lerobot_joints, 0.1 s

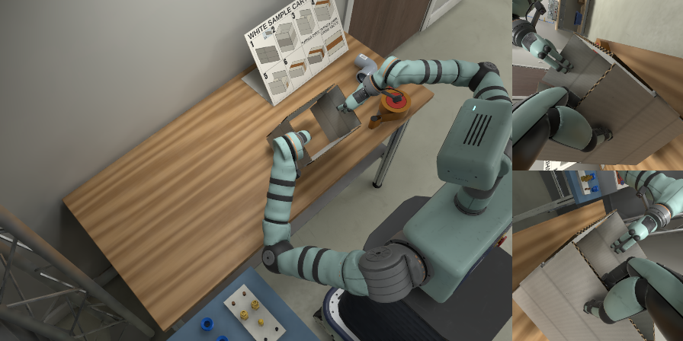R joints 55 62 -39 116 96 -67 -20, 504 -149 235, 49 -3 -87, 6 100 0, 0, tips 12 32 104, 18 42 105, 3 41 105. L joints 51 30 -27 105 -148 92 105, 525 51 218, 49 -2 -87, 5 100 0, 0, tips 15 -33 104, 18 -42 106, 3 -45 104. Torso joints 262. Base. Camera 6 628 1419, 38 -31 -87, -68 -74 -4
{"right_j1.pos": 54.5, "right_j2.pos": 62.4, "right_j3.pos": -39.0, "right_j4.pos": 115.5, "right_j5.pos": 95.6, "right_j6.pos": -67.4, "right_j7.pos": -19.6, "right_grip.pos": 0, "right_thumb_x.pos": 11.9, "right_thumb_y.pos": 31.9, "right_thumb_z.pos": 103.9, "right_index_x.pos": 17.8, "right_index_y.pos": 42.2, "right_index_z.pos": 104.9, "right_middle_x.pos": 3.2, "right_middle_y.pos": 41.2, "right_middle_z.pos": 104.5, "left_j1.pos": 51.4, "left_j2.pos": 30.4, "left_j3.pos": -26.6, "left_j4.pos": 104.6, "left_j5.pos": -147.5, "left_j6.pos": 92.2, "left_j7.pos": 105.0, "left_grip.pos": 0, "left_thumb_x.pos": 14.8, "left_thumb_y.pos": -33.1, "left_thumb_z.pos": 103.7, "left_index_x.pos": 17.8, "left_index_y.pos": -42.3, "left_index_z.pos": 105.5, "left_middle_x.pos": 2.7, "left_middle_y.pos": -44.8, "left_middle_z.pos": 104.4, "t1.pos": 262.0, "forward.pos": 0.0, "left.pos": 0.0, "turn_left.pos": 0.0}

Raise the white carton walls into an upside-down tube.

{"right_j1.pos": 59.7, "right_j2.pos": 61.3, "right_j3.pos": -41.1, "right_j4.pos": 105.1, "right_j5.pos": 110.5, "right_j6.pos": -73.3, "right_j7.pos": -24.5, "right_grip.pos": 0, "right_thumb_x.pos": 13.9, "right_thumb_y.pos": 61.7, "right_thumb_z.pos": 87.9, "right_index_x.pos": 15.4, "right_index_y.pos": 22.6, "right_index_z.pos": 93.9, "right_middle_x.pos": 4.6, "right_middle_y.pos": 29.7, "right_middle_z.pos": 97.2, "left_j1.pos": 56.6, "left_j2.pos": 28.6, "left_j3.pos": -27.6, "left_j4.pos": 96.3, "left_j5.pos": -144.1, "left_j6.pos": 96.7, "left_j7.pos": 105.4, "left_grip.pos": 0, "left_thumb_x.pos": 21.1, "left_thumb_y.pos": -63.0, "left_thumb_z.pos": 85.9, "left_index_x.pos": 14.9, "left_index_y.pos": -17.2, "left_index_z.pos": 90.5, "left_middle_x.pos": 3.8, "left_middle_y.pos": -37.1, "left_middle_z.pos": 100.5, "t1.pos": 262.0, "forward.pos": -0.1, "left.pos": 0.0, "turn_left.pos": 0.0}
